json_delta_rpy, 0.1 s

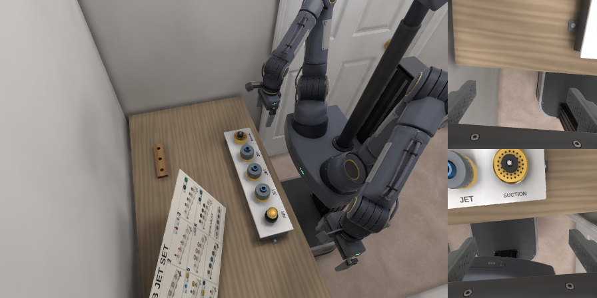R 283 -164 1005, 8 0 -100, -1 -100 0, 110. L 282 402 1008, 9 0 -100, 0 -100 0, 110. Base. Camera 648 570 1812, -16 -59 -79, -97 25 0

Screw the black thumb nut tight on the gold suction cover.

{"done": true}
